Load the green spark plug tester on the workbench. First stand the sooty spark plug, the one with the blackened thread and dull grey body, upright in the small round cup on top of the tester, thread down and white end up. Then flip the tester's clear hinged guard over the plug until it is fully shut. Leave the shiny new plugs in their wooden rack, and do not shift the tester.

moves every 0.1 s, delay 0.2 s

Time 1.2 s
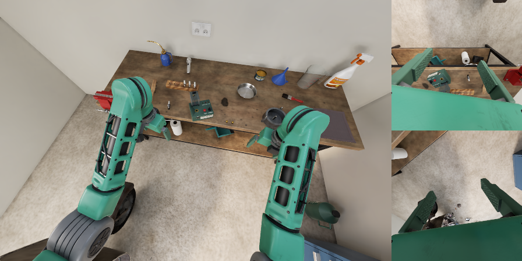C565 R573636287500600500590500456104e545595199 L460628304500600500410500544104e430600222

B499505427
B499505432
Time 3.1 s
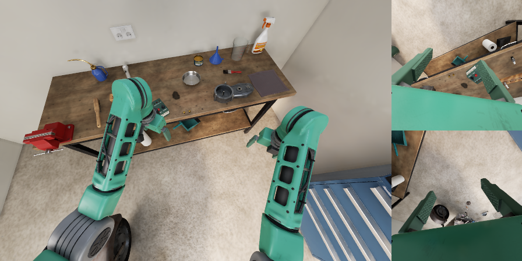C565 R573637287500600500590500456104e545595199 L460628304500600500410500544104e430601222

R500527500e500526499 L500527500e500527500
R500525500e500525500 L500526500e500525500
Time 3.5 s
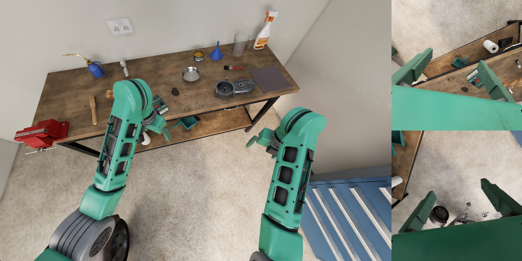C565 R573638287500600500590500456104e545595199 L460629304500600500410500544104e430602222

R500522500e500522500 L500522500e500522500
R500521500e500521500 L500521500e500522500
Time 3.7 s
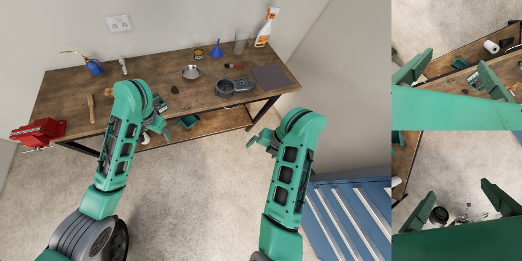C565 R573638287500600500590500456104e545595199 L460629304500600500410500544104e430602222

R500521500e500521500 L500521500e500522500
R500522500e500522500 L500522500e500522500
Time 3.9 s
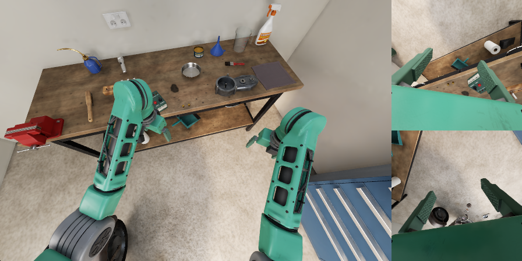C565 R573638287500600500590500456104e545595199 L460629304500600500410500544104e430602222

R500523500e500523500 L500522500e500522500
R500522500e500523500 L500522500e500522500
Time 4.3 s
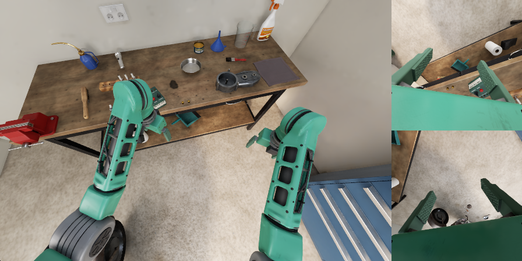C565 R573638287500600500590500456104e545596199 L460629304500600500410500544104e430602222

R500520500e500521500 L500520500e500520500
R500520500e500521500 L500520500e500521500
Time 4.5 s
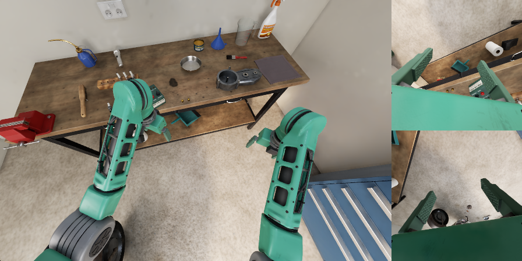C565 R573638287500600500590500456104e545595199 L460629304500600500410500544104e430602222

R500521500e500521500 L500522500e500522500
R500522500e500521500 L500522500e500522500
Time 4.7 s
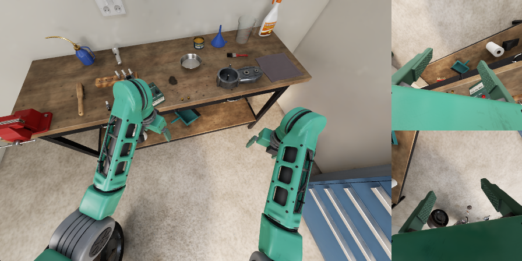C565 R573638287500600500590500456104e545596199 L460629304500600500410500544104e430602222

R500521500e500521500 L500521500e500520500
R500518500e500519500 L500517500e500518500
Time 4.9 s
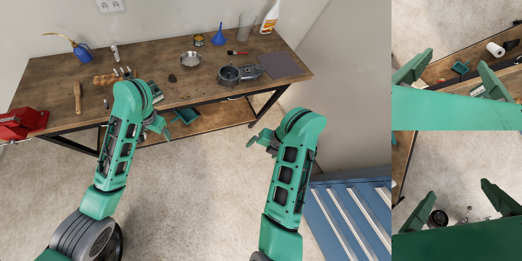C565 R573638287500600500590500456104e545595199 L460629304500600500410500544104e430602222

R500512500e501516501 L500513500e501514501
R500507500e501510501 L500507500e501509501
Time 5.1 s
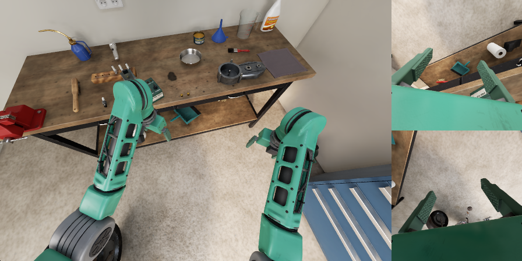C565 R573638287500600500590500456104e545596199 L460629304500600500410500544104e430602222

Le500503500
hold
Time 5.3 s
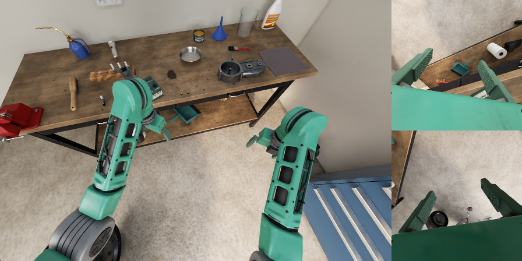C565 R573637287500600500590500456104e545596199 L460628304500600500410500544104e430601222

R500500500
Re501501500 Le501501501
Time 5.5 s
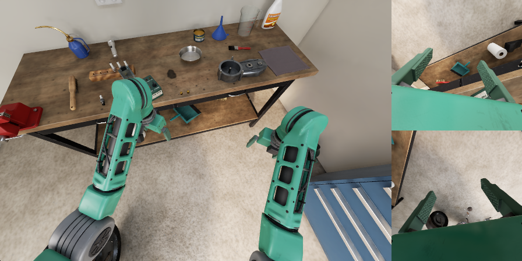C565 R573637287500600500590500456104e545596199 L460628304500600500410500544104e430601222

hold
L500501501500500500460
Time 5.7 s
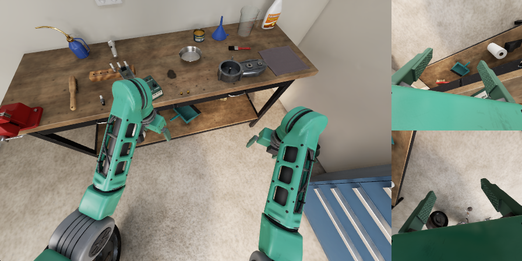C565 R573637287500600500590500456104e545596199 L460628304500600500410500544104e430601222

L495501508500504500460
L489502518500508500460
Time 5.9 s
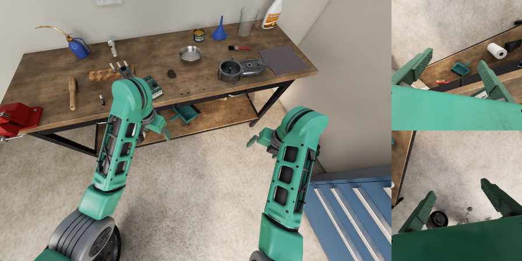C565 R573637287500600500590500456104e545596199 L460628304500600500410500544104e430601222

L480502530500515500500
L474503538500521500500
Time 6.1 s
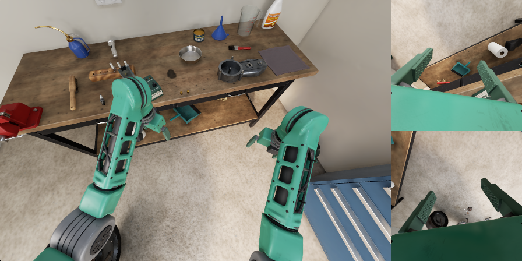C565 R573637287500600500590500456104e545596199 L458629308500600500413500549104e430601225

L469503540501525500460
L467503539501527500460
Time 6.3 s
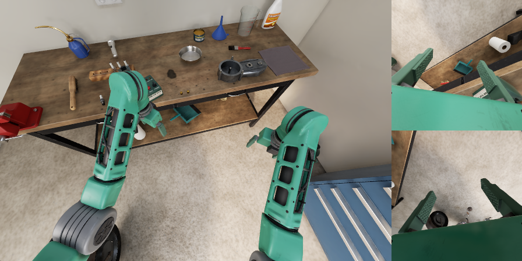C565 R573637287500600500590500456104e545596199 L451630317500600499424501565091e431600230

L465503536501528500460
L463503534501530500460
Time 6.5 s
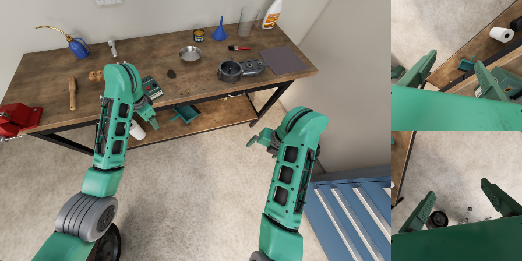C565 R573637287500600500590500456104e545596199 L446630323500600499434501575077e430598236

L462503532501531500466
L462503530501532500500
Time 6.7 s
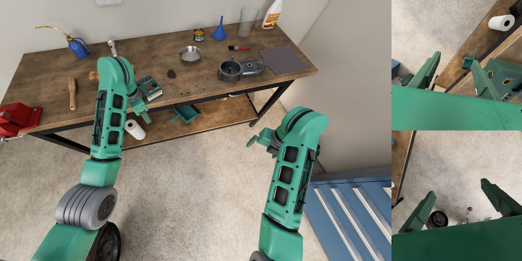C565 R573637287500600500590500456104e545596199 L438631330500600499451501587059e429597241

L462503528501532500500
L460503526501532501500
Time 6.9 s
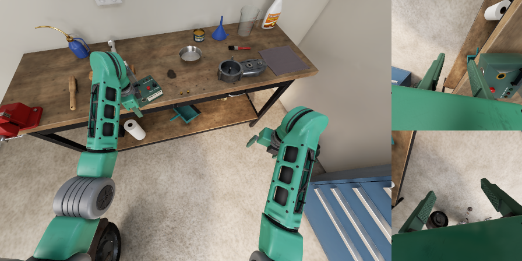C565 R573637287500600500590500456104e545596199 L430631337500600499472501596041e427594246

L459503525501532501500
L458503523501532500500
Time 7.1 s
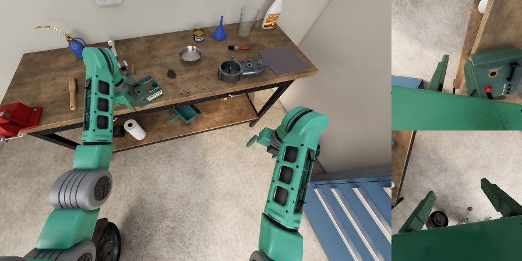C565 R573637287500600500590500456104e545596199 L422632342500600500495500600034e425592251

L457504522500531500500
L456504521500531500500
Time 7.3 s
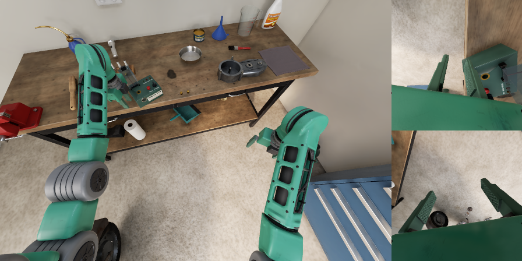C565 R573637287500600500590500456104e545596199 L414633347500600500518500598034e422590255

L455503520501530500500
L453503519501530501500
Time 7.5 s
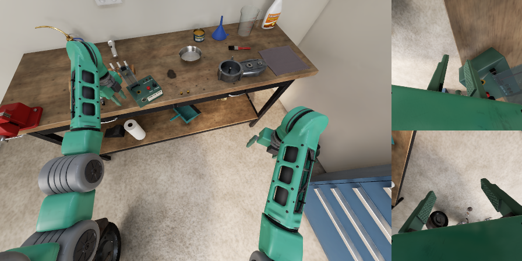C565 R573637287500600500590500456104e545596199 L405633351501600499539501592034e419587260

L451504518501528501500
L452505517501525500500e478491519
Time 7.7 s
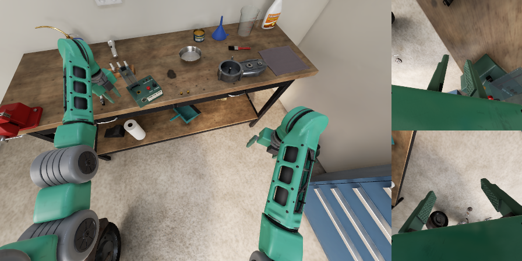C565 R573637287500600500590500456104e545596199 L395634355500600499558500582034e415584264

L454505514501521500500
L459505511501516500500
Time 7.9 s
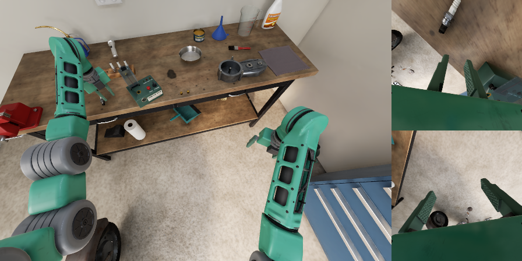C565 R573637287500600500590500456104e545595199 L385634359500600500572500570034e410581269

L468504508501509501500
L477506505
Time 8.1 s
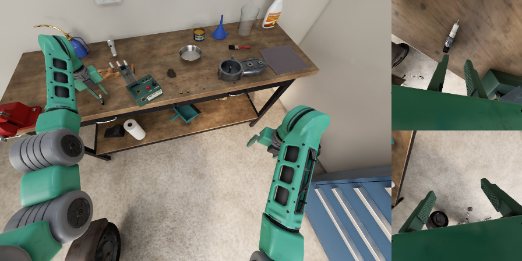C565 R573636287500600500590500456104e545595199 L376635361501600500580500560034e406578272

L488505502
L495502501
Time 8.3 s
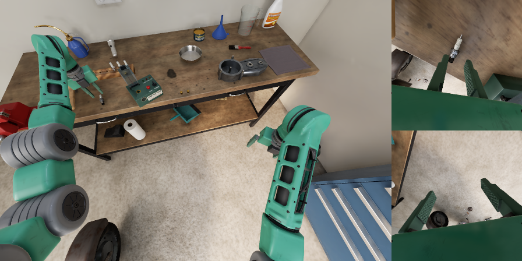C565 R573636287500600500590500456104e545595199 L371636363500600500582500558034e404576274

L499500501500500500500
hold
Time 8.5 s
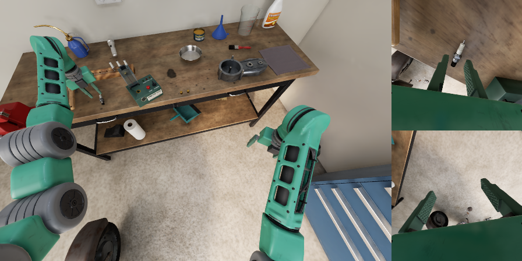C565 R573636287500600500590500456104e545595199 L370636363500600500582500558034e403576274

hold
hold
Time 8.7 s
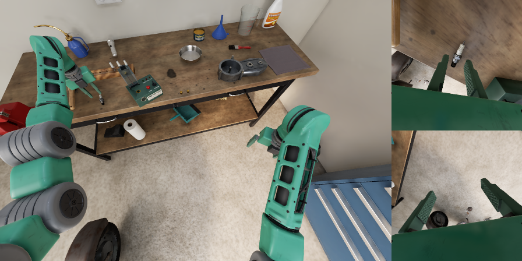C565 R573636287500600500590500456104e545595199 L369636363500600500582500558034e403576274

L502507501500503500500
L503514501500507500500
L503520501500509500500
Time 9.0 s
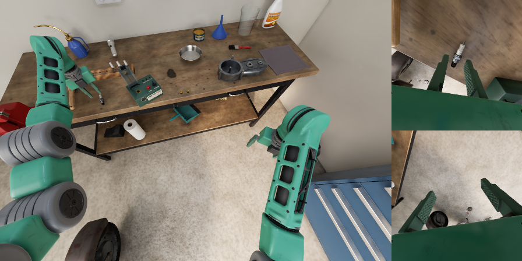C565 R573636287500600500590500456104e545595199 L370636363500600500582500557034e403576274

L502521501500509500500
L501519501
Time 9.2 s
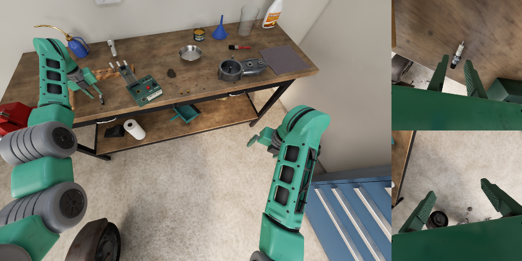C565 R573636287500600500590500456104e545595199 L370640363500600500585500552034e403578275

L500515500
L499510500
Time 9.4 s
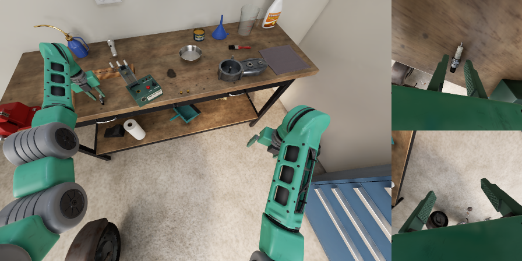C565 R573636287500600500590500456104e545595199 L371645363500600500588500547034e403579275

L500508500
hold
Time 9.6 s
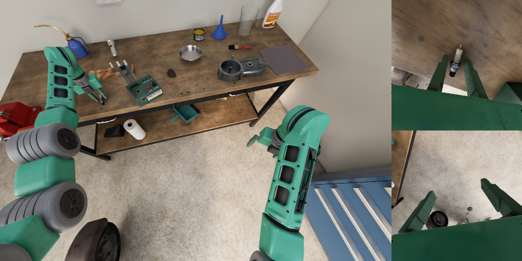C565 R573636287500600500590500456104e545595199 L371647363500600500588500547034e403580275

L500501500
hold
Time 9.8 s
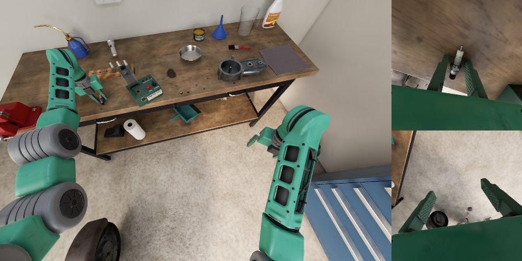C565 R573636287500600500590500456104e545595199 L371648363500600500588500547034e403580275

hold
L500501500500500500490
L500501500500500500490
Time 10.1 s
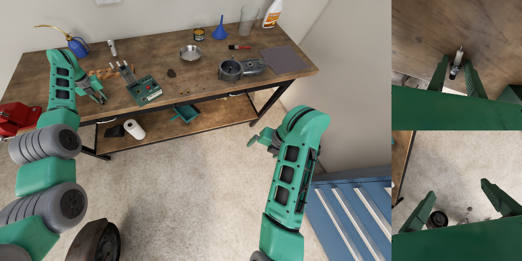C565 R573636287500600500590500456104e545595199 L371648363500600500588500547034e403581275

L500501500500500500490
hold
L500501500500500500469
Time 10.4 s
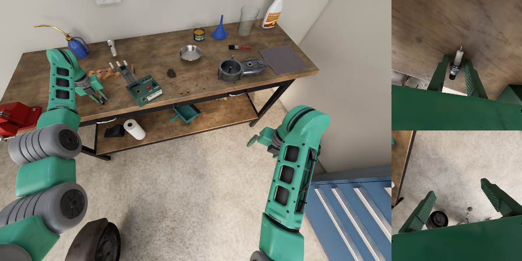C565 R573636287500600500590500456104e545595199 L371649363500600500588500547031e403581275

hold
hold
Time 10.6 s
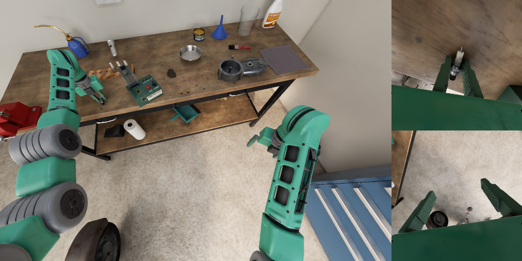C565 R573636287500600500590500456104e545595199 L371649363500600500588500547024e403581275

hold
hold
hold
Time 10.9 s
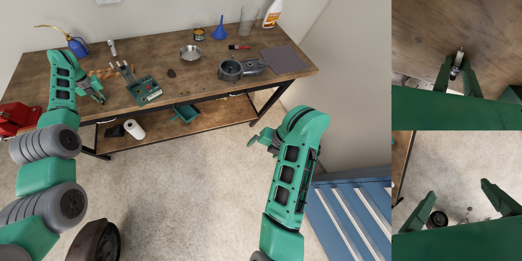C565 R573636287500600500590500456104e545595199 L371649363500600500588500547024e403581275

hold
L500499500
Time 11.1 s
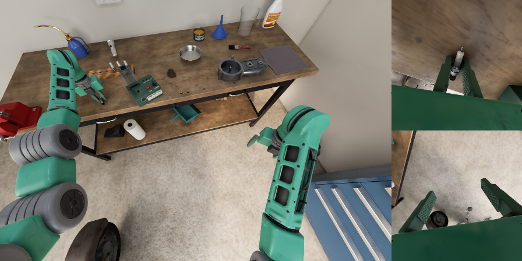C565 R573636287500600500590500456104e545595199 L371649363500600500588500547023e403581275

L501493500
Re500499500 L503483500501500501500e503505496
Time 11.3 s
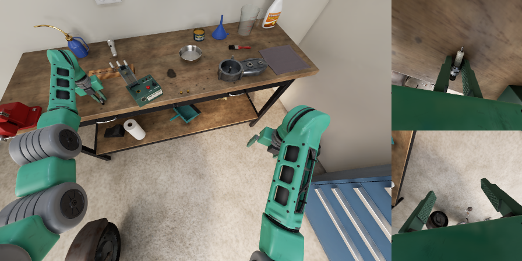C565 R573636287500600500590500456104e545595199 L371649363500600500588500547023e403581275

L507473501505499503500e508510487
L513468502511497506500e515518477
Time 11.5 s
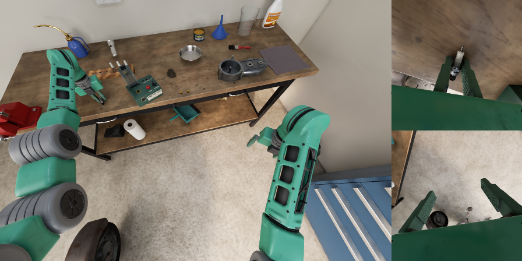C565 R573636287500600500590500456104e545595199 L371647363500600500588500547023e404581274

L518468502515496508500
L522472501516496509500
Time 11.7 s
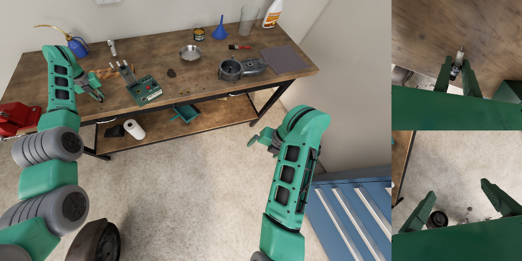C565 R573636287500600500590500456104e545594199 L373641364497600505588500548023e407585270

L522476501516496510500
L522479502516496510500
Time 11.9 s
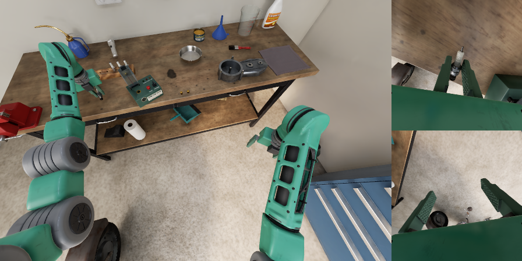C565 R573636287500600500590500456104e545595199 L377634364490598517586500551023e411591263

L522482502516496510500
L522484502516496511500
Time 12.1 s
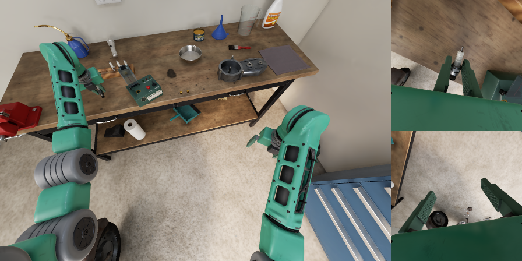C565 R573636287500600500590500456104e545595199 L381629364483594528585500553023e416596257

L522485501516496511500
L523486501516496511500
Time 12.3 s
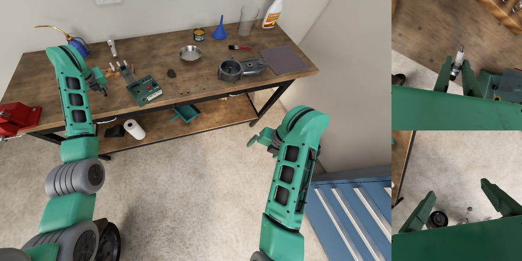C565 R573636287500600500590500456104e545595199 L386626365475589538583500556023e420600251

L523487501516496512500
L523488501515496512500
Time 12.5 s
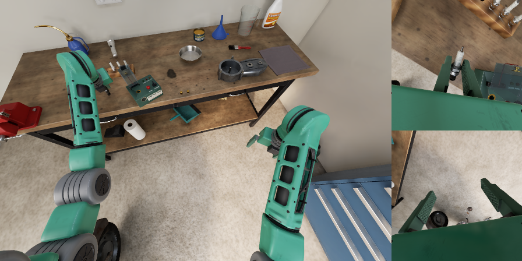C565 R573636287500600500590500456104e545595199 L391623365467582547581500558023e423604245

L523488501515496512500
L523488501515496512500
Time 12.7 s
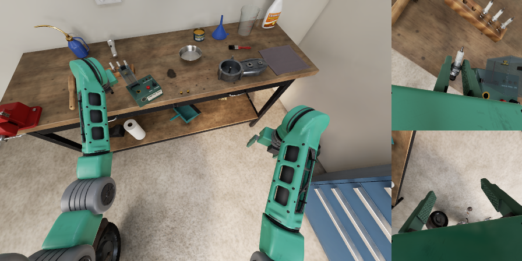C565 R573636287500600500590500456104e545595199 L395620365459573555580500560023e426607240

L525490500515496512500
L527489500515495513500
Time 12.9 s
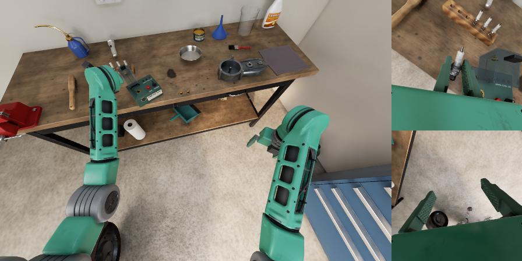C565 R573636287500600500590500456104e545595199 L400617365451563561578500563023e428610237

L529491500515495513500
L531492502515496513500
